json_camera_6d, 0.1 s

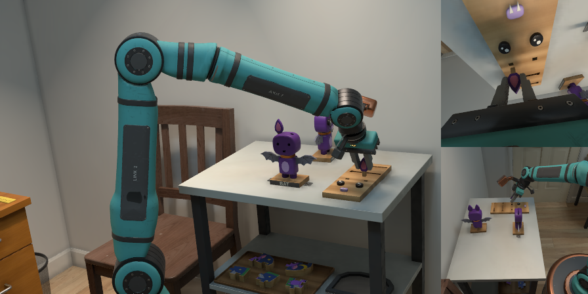R 410 50 1712, 36 68 64, -83 -8 55, 24. Camera 642, -10 -95 -28
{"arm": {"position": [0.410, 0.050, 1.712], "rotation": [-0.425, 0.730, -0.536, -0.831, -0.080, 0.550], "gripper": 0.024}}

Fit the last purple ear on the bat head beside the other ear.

{"arm": {"position": [0.376, 0.006, 1.711], "rotation": [-0.424, 0.730, -0.536, -0.832, -0.079, 0.550], "gripper": 0.000}}
